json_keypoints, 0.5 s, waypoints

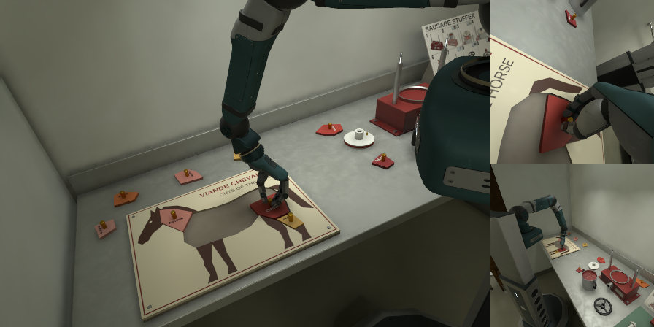R 487 -14 38, 8 28 -96, -93 -33 -18, 8, tips 16 33 124, 24 55 125, 6 56 125. Base. Camera 132 556 637, 49 -66 -57, -85 -51 -14
{"arm": {"points": [477.1, -47.0, 153.4, 500.0, -9.3, 40.9, 474.3, -18.6, 36.0], "thumb": [15.6, 32.9, 124.4], "index": [24.2, 55.2, 125.1], "middle": [6.3, 56.2, 124.9]}, "base": [0.0, 0.0, 0.000]}

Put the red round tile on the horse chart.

{"arm": {"points": [470.2, -46.4, 153.3, 491.8, -9.1, 40.6, 468.4, -17.6, 36.1], "thumb": [15.7, 34.4, 124.4], "index": [23.7, 54.2, 125.1], "middle": [6.3, 55.9, 124.8]}, "base": [0.1, 0.0, 0.000]}
